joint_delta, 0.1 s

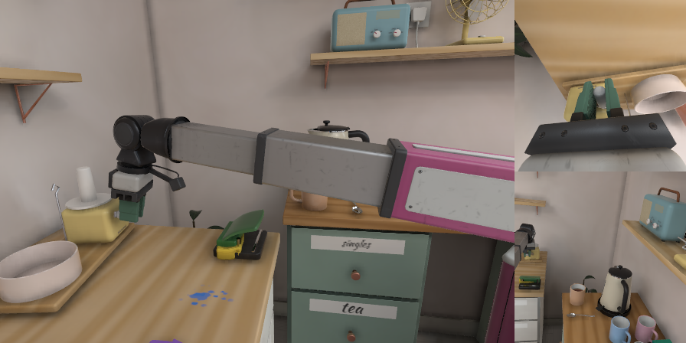R joints 54 97 184 152 4 -85 -19, 488 -723 91, 17 -13 -98, 57 82 -1, 18. Camera 587 -75 342, -54 -80 -27, -82 57 -3

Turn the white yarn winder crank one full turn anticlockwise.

R500485499499501512496499
